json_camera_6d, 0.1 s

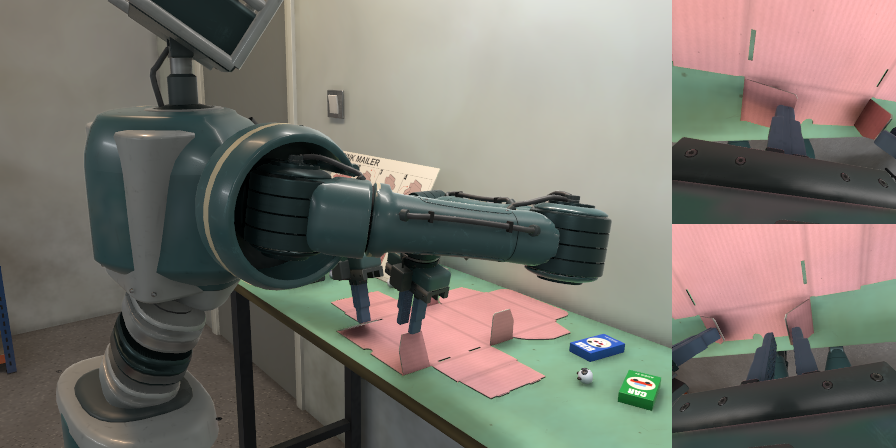R 126 167 1046, -9 91 41, 54 39 -75, 21. L 53 176 1169, 15 99 1, 52 -7 -85, 0. Base. Camera 504, -1 -97 -25
{"right": {"position": [0.126, 0.167, 1.046], "rotation": [0.839, -0.157, 0.521, 0.537, 0.394, -0.746], "gripper": 0.021}, "left": {"position": [0.053, 0.176, 1.169], "rotation": [0.842, -0.137, 0.521, 0.517, -0.068, -0.853], "gripper": 0.000}, "base": [0.000, 0.000, 0.000]}

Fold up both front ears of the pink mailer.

{"right": {"position": [0.130, 0.155, 1.037], "rotation": [0.694, -0.211, 0.688, 0.715, 0.307, -0.628], "gripper": 0.061}, "left": {"position": [0.055, 0.152, 1.173], "rotation": [0.842, -0.140, 0.521, 0.522, -0.029, -0.852], "gripper": 0.040}, "base": [0.000, 0.000, 0.000]}
